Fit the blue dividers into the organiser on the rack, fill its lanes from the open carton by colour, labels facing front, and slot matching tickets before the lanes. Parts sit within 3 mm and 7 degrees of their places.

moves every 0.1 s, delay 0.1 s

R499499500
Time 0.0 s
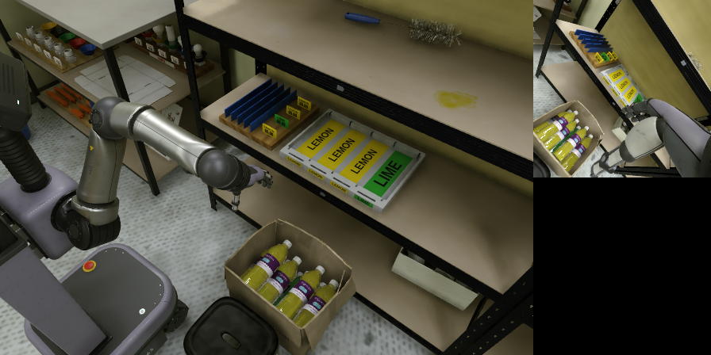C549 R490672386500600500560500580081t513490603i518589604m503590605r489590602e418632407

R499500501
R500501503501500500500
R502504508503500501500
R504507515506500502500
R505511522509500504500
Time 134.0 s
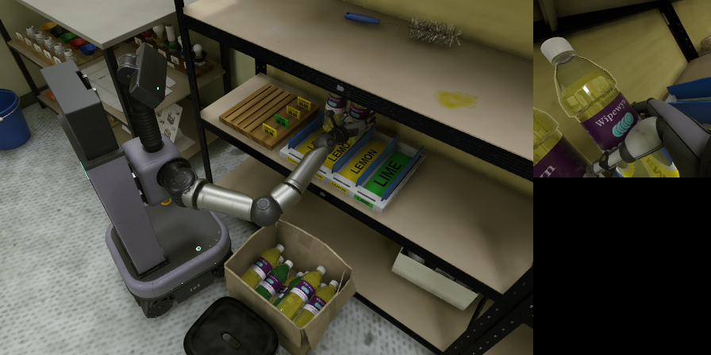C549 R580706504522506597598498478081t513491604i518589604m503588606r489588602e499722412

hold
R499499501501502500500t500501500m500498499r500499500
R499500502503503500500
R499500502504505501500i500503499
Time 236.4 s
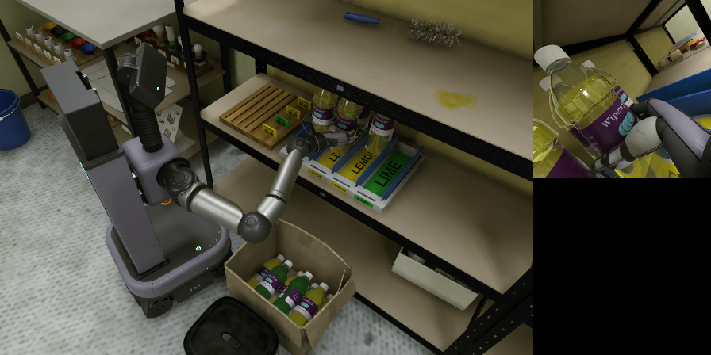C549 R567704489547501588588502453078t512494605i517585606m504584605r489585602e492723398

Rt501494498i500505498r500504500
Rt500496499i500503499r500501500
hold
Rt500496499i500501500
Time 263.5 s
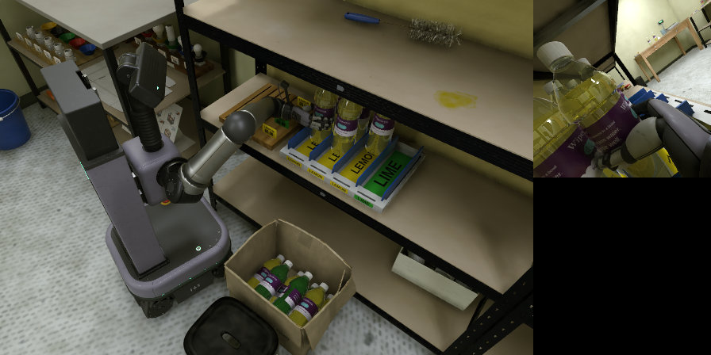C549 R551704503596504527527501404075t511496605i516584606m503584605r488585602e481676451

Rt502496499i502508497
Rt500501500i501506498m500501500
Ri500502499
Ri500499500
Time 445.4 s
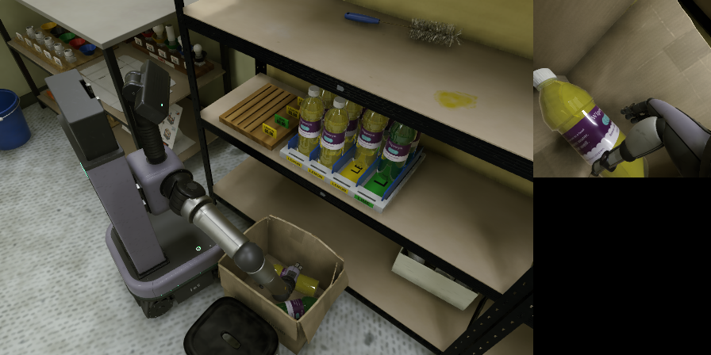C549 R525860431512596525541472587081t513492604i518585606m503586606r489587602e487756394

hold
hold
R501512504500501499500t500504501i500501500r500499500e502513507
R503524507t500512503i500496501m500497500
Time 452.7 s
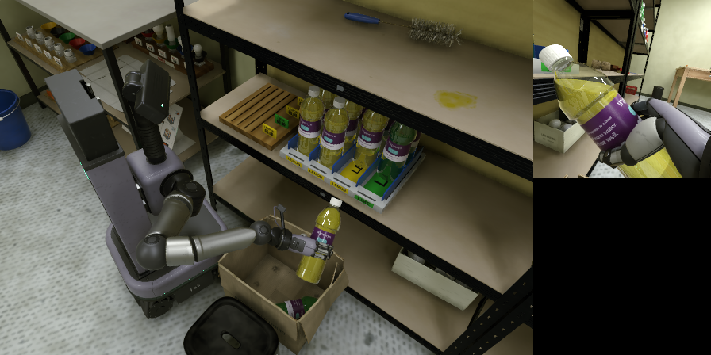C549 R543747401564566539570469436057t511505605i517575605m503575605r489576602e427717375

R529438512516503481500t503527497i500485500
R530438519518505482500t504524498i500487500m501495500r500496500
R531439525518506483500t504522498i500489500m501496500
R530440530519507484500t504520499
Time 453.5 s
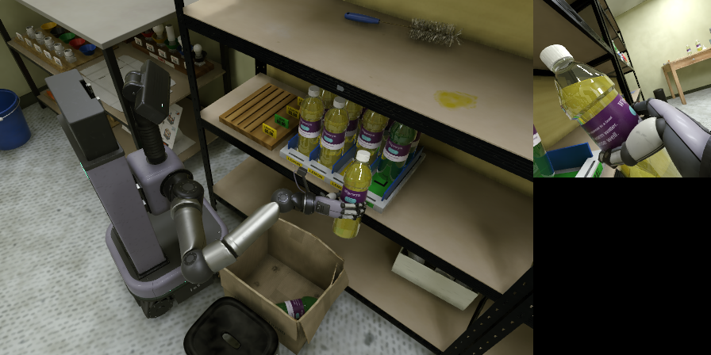C549 R565707416587517546549478415058t512505604i517575605m503575605r489576602e460733375

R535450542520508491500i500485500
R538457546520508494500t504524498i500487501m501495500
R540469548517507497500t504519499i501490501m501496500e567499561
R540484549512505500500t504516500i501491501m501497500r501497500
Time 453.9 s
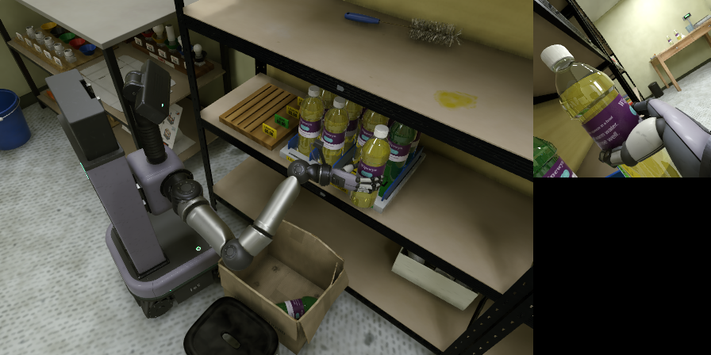C549 R577692429592500539539495408058t511505604i516576606m503576605r489576602e485738391

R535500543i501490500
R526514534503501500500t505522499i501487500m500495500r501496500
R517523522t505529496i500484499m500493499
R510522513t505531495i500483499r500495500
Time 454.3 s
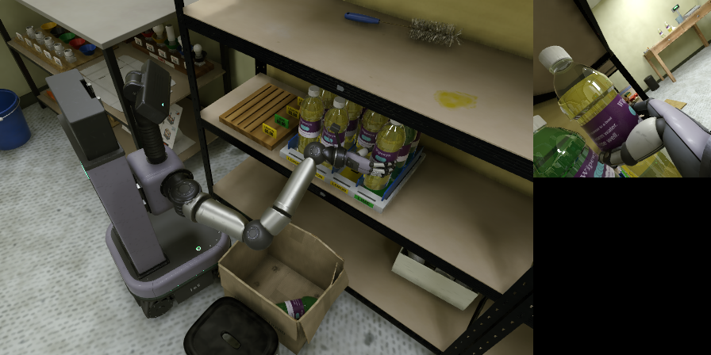C549 R587694440593498537537500407058t511504605i517575606m503576605r489576602e494736401

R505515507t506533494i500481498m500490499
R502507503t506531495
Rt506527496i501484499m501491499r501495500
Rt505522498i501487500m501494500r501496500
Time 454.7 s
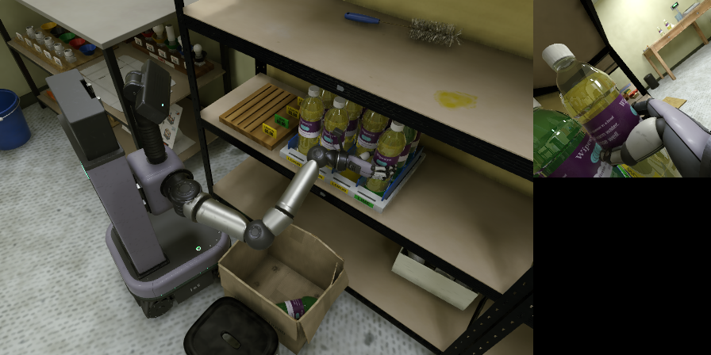C549 R589700443593498537537501407056t512506605i516575605m502575605r488576602e494738402

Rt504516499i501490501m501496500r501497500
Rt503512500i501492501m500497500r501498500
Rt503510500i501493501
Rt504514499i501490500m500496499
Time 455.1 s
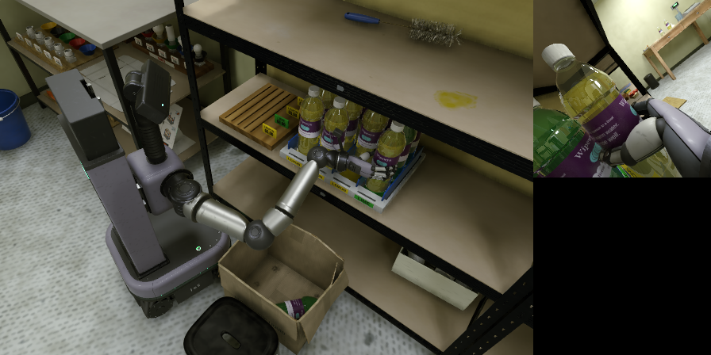C549 R589700443593498537537501407059t511504604i517576605m503576605r489576602e494738402

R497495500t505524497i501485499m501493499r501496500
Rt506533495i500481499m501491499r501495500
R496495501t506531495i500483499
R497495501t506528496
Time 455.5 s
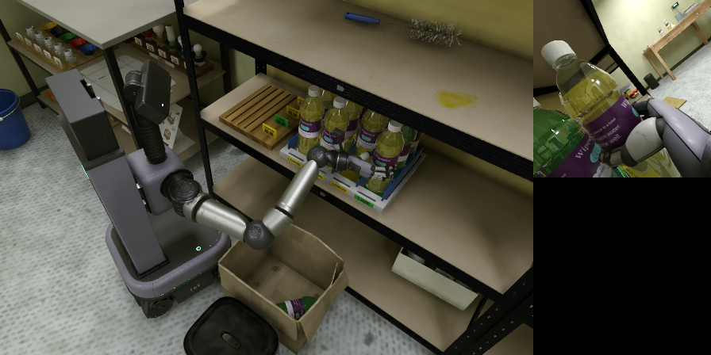C549 R589700443593498537537501407057t511505604i517574605m503575605r489576602e494738402

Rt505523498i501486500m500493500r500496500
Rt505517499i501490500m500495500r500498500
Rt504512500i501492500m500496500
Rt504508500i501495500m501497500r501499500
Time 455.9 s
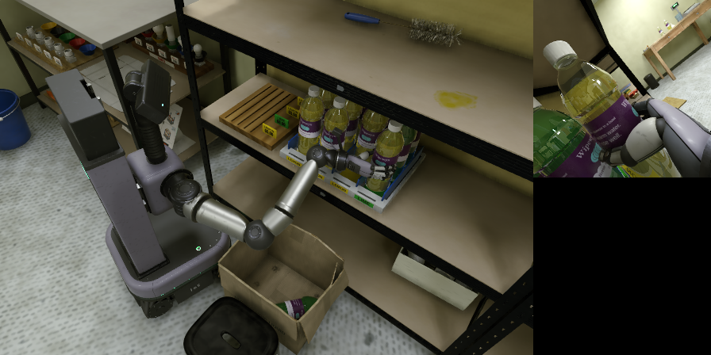C549 R589700443593498537537501407057t512505604i517575605m502575605r489576602e494738402

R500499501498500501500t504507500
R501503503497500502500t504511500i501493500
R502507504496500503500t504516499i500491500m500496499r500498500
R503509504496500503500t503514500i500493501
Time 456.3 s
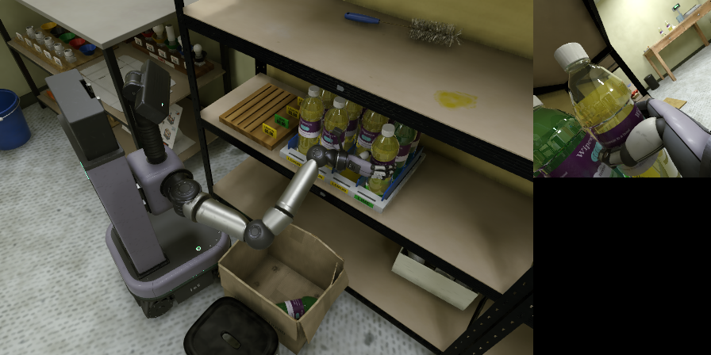C549 R589700444593500537537499407057t514505604i518574605m503574605r489576602e495738403

R502511503496500503500t501511500i500494500m500498499
R502514502t499509500i500494500m500498500
R501513501499500502500t498504500i499497500m500499500r500499500
Rt497500500i499499500m499500500r500501500
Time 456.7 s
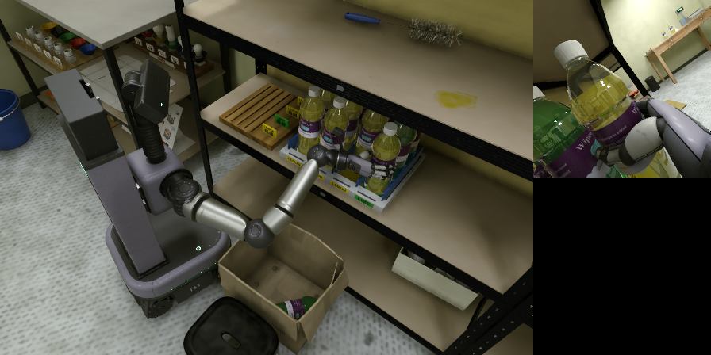C549 R590702444593502537538496407060t519503604i519576605m504575605r489576602e495738403

Rt496499500i499501500m500501500r500502500
Rt497499500i499502500m500503500r500503500
Rt497498500i499504500m500504500r500504500
R499501499t496492500i499509500m500509500r500508500
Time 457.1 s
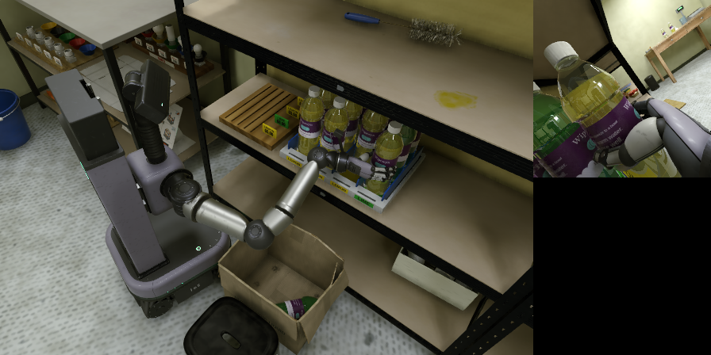C549 R590704445593503537538497407066t517500604i518578605m503578605r489579602e495738403

Rt495487498i500512499m500512500r500511500
Rt495487497i500508499m500509500
Rt498494499
Rt500500501
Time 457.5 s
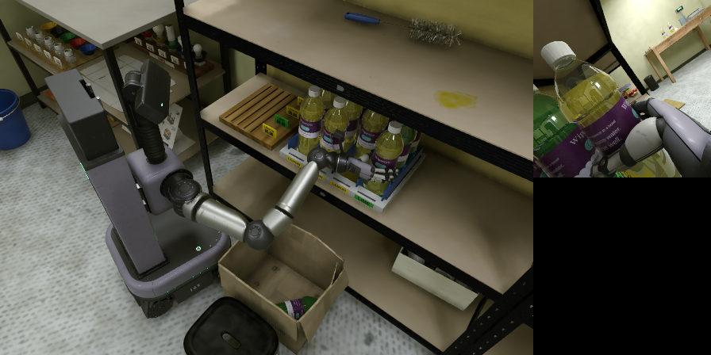C549 R590704444593503537537497407081t512486602i518589604m503589605r489590602e494738402

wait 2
R500500501
R501500501
hold
R500500501
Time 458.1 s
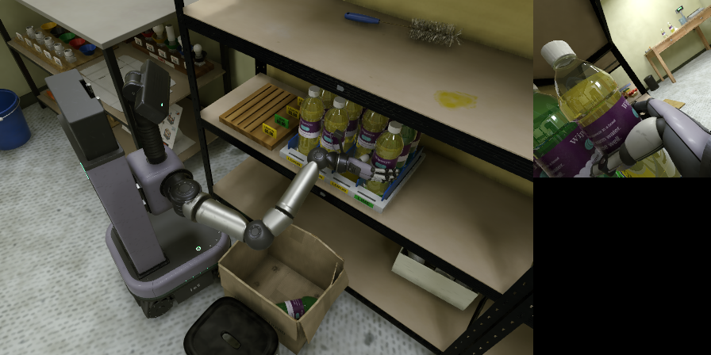C549 R590704444593503537537497407081t513489603i518589604m503589605r489590602e495738402

hold
hold
hold
hold
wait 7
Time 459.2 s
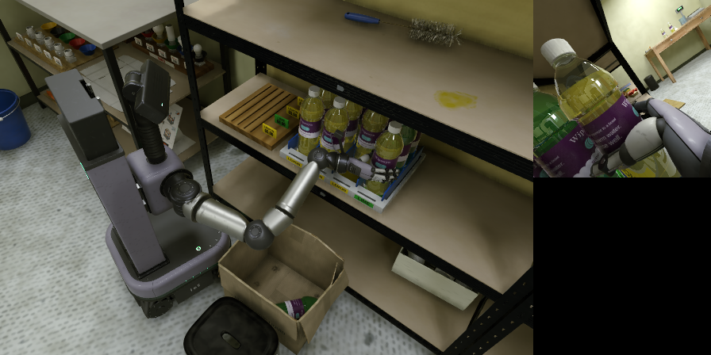C549 R590705444593503537537497407081t513489603i518589604m503589605r489590602e495738402

hold
hold
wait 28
R499500501502495499500
R499502501503489498500
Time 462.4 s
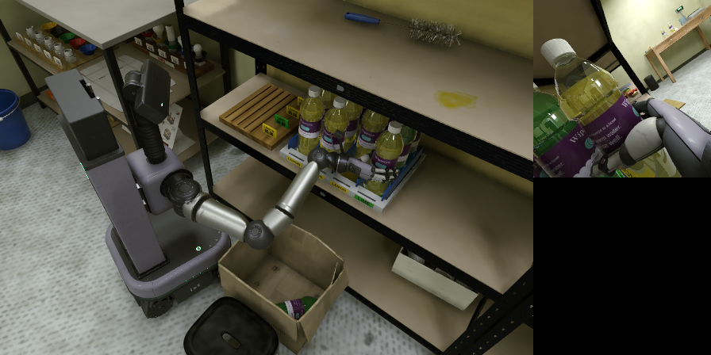C549 R590705444593503537538497407081t513489603i518589604m503589605r489590602e494738402

R499502500504484498500
R499501500503482499500
R499500500502481499500
R499500500501481500500
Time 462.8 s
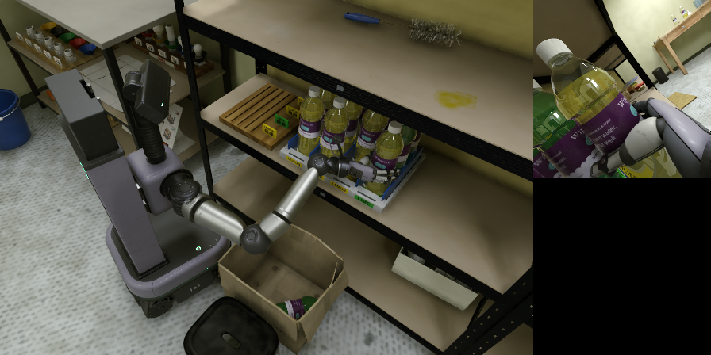C549 R590705445585500552552500415081t513489603i518589604m503589605r489590602e490739397

R499500499500480500500
R499499499500480500500
R500498499500481500500
R500498499500482500500
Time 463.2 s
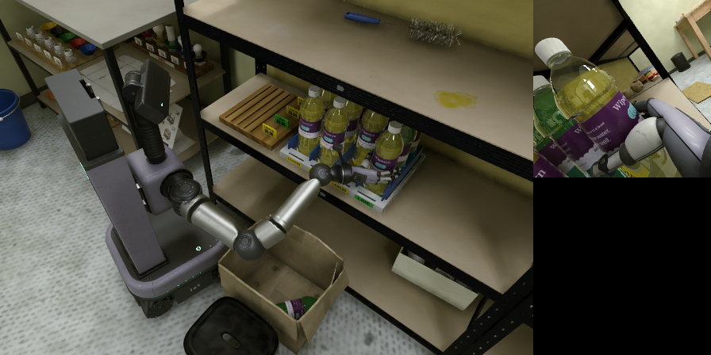C549 R590706445572500570570500428081t513489603i518589604m503589605r489590602e487739392

R500498499500484499500
R499499499500487499500
R500499499500489499500
R500499500500490500500
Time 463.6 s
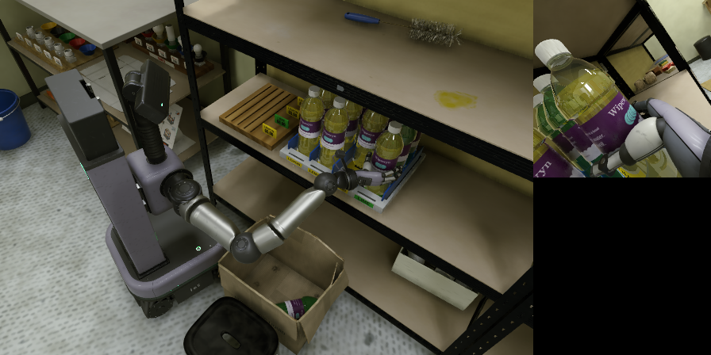C549 R589706445560500580580500440081t513489603i518589604m503589605r489590602e486738391

R500499499500490500500
R500499500500490500500
R500499500500491500500
R500499500500491500500
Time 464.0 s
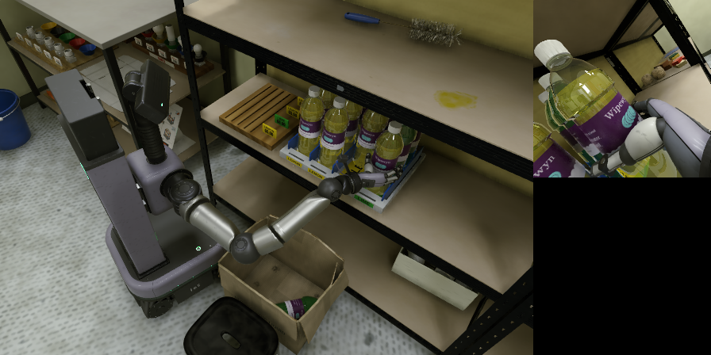C549 R589706445549500587587500451081t513489603i518589604m503589605r489590602e486738391

R500499500500491500500
R500499500500490500500
R500499500500490500500
R499499501500490500500
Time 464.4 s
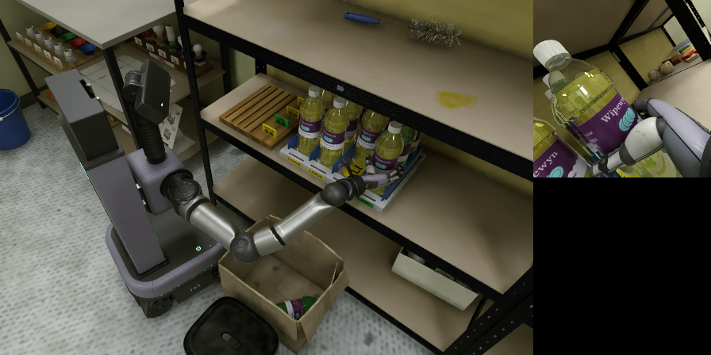C549 R589706445542500591591500458081t513489603i518589604m503589605r489590602e486738392

R499499500500491500500
R500498500500491499500
R500499500500491499500
R500499501500490499500
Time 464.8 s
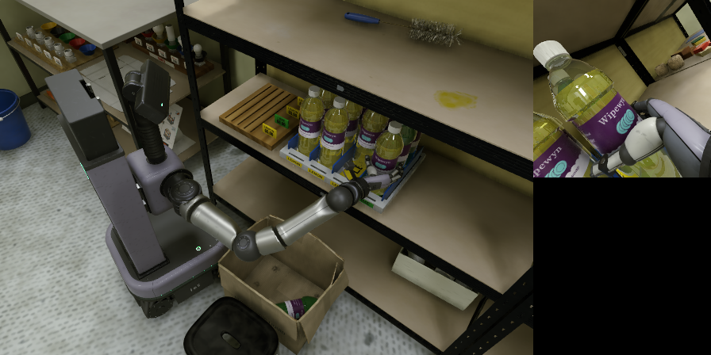C549 R589706445531500595595500469081t513489603i518589604m503589605r489590602e488738394

R500499500500487500500
R500499500500484500500
R501498500500482500500
R500498500500482499500
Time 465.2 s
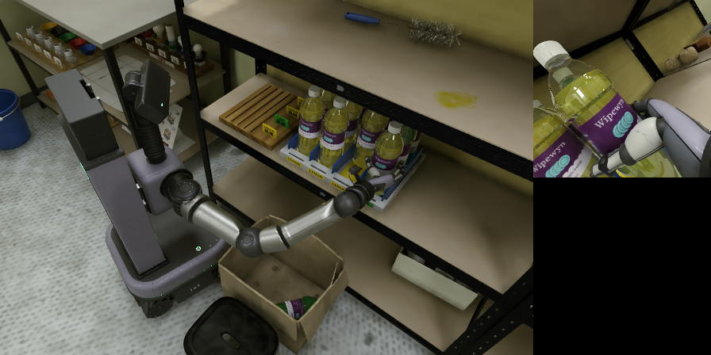C549 R589706445519500598598501481081t513489603i518589604m503589605r489590602e490738396

R499499501500487499500
R499499501
hold
R499499501500499500500
